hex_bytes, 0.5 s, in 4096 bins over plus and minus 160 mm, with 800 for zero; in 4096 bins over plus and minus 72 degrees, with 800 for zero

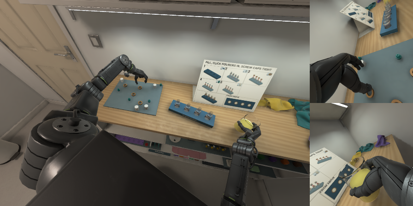R 512 528 266, 15 26 95, 99 0 -16, 62, tips 14 4 105, 17 78 106, 3 79 105, -11 79 102, -23 75 92. L -102 511 601, 0 100 0, -95 0 -31, 50, tips 13 -8 105, 20 -71 105, 5 -71 105, -8 -34 56, -18 -33 50. Base. Head 32 52. Camera 1473, 0 79 62, 100 0 0

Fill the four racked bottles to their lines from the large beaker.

8B28CC4CF8008008006A97EE8017FC8008008008008008008008008008098117F68048027FC8008008005F6800800800800800800800800800800800800800800800800800800800800
